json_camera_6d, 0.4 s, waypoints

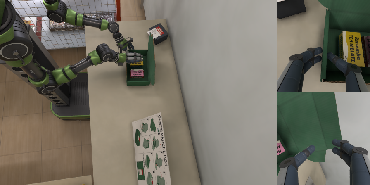R 2 -204 1167, 94 1 33, 33 -15 -93, 42, tips 0 -30 146, 12 29 147, -12 29 147. L -52 -309 1411, 51 25 83, 5 95 -31, 11, tips 0 16 145, 12 -12 146, -12 -12 146. Base. Camera 2103, 8 -31 -95
{"right": {"position": [0.002, -0.204, 1.167], "rotation": [-0.040, -0.989, 0.146, 0.328, -0.151, -0.933], "gripper": 0.042, "thumb": [0.000, -0.030, 0.146], "index": [0.012, 0.029, 0.147], "middle": [-0.012, 0.029, 0.147]}, "left": {"position": [-0.052, -0.309, 1.411], "rotation": [0.861, -0.200, -0.467, 0.050, 0.948, -0.314], "gripper": 0.011, "thumb": [0.000, 0.016, 0.145], "index": [0.012, -0.012, 0.146], "middle": [-0.012, -0.012, 0.146]}, "base": [0.000, 0.000, 0.000]}

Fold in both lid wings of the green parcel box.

{"right": {"position": [-0.008, -0.166, 1.153], "rotation": [0.012, -0.986, -0.168, 0.438, 0.156, -0.885], "gripper": 0.043, "thumb": [0.000, -0.030, 0.146], "index": [0.012, 0.029, 0.147], "middle": [-0.012, 0.029, 0.147]}, "left": {"position": [-0.060, -0.316, 1.391], "rotation": [0.861, -0.196, -0.470, 0.045, 0.949, -0.313], "gripper": 0.030, "thumb": [0.000, 0.025, 0.145], "index": [0.012, -0.024, 0.147], "middle": [-0.012, -0.024, 0.147]}, "base": [0.000, -0.001, 0.000]}
